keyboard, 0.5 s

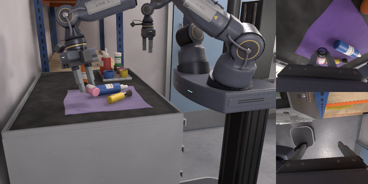R 55 163 1400, 0 100 0, -26 0 97, 110. L -165 206 732, 23 96 -13, 63 -4 77, 30. Base. Camera 1216, 0 29 96, 100 0 0

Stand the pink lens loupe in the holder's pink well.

L> d10 r41 w58 i16 e7 j11 x8
